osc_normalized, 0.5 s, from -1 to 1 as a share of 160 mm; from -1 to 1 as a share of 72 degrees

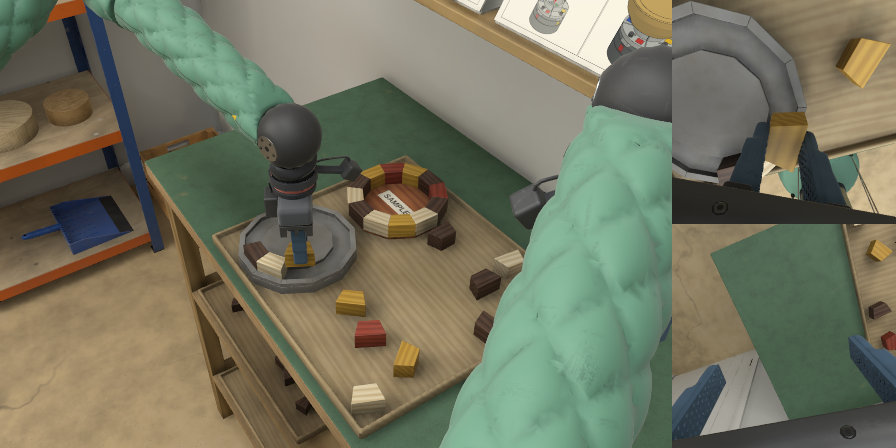R 834 -343 338, 0 0 -100, 0 100 0, 110. L 708 107 85, 0 0 -100, -39 -92 0, 27. Camera 452 -649 823, 29 70 -66, 91 -42 -4

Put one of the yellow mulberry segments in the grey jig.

[0.007, 0.000, -0.005, 0.000, 0.000, 0.000, -1.00, -0.017, 0.010, -0.014, 0.000, 0.000, 0.000, 0.99]
